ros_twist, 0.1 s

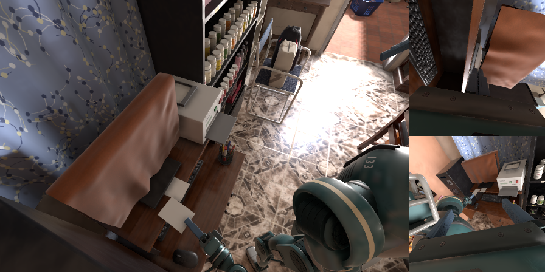R 278 -100 428, 8 92 -37, 96 -17 -22, 110. L 206 517 17, 91 42 0, 0 0 100, 0. Camera 52 517 719, 55 -20 -81, -35 -94 0

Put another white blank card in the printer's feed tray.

right_twist: {linear: {x: 0.000, y: 0.000, z: 0.000}, angular: {x: 0.00, y: 0.00, z: 0.00}}
right_gripper: {position: 0.110}
left_twist: {linear: {x: 0.073, y: -0.076, z: 0.040}, angular: {x: 0.02, y: -0.01, z: -0.67}}
left_gripper: {position: 0.000}
